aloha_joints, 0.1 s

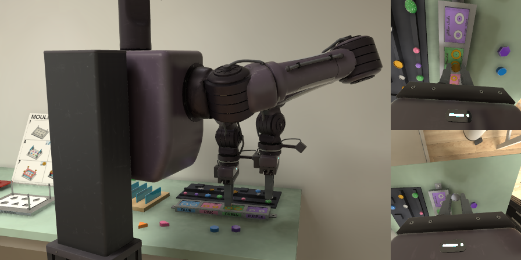R joints 111 48 -123 120 -69 4 55, 405 -206 98, 0 0 -100, -98 -22 0, 22. L joints 94 -1 -112 84 -68 6 99, 431 -65 42, 0 -1 -100, -98 -22 0, 22. Torso joints 719. Base. Camera -701 -565 497, 86 47 -18, 48 -88 -1
[1.636, -0.025, -1.961, 1.469, -1.180, 0.100, 1.722, 0.20, 1.937, 0.843, -2.146, 2.089, -1.199, 0.063, 0.967, 0.20, 0.719, 0.000, 0.000, 0.000]

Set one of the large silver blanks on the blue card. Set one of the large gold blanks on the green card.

[1.632, -0.027, -1.964, 1.465, -1.177, 0.098, 1.719, 0.17, 1.937, 0.843, -2.146, 2.088, -1.198, 0.063, 0.966, 0.17, 0.719, 0.000, 0.000, 0.000]
